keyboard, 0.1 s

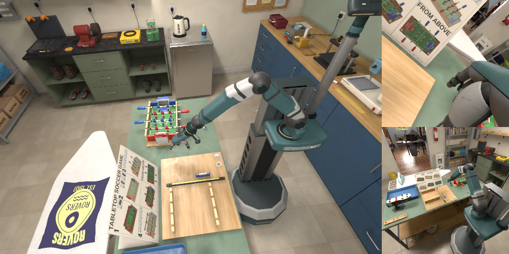R -111 945 696, -2 100 2, -100 -2 -6, 67, tips 16 -9 124, 15 102 125, 7 44 74. Base. Camera 1053, -3 74 68, 100 4 0

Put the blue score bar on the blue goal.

> d16 f5 s16 k1
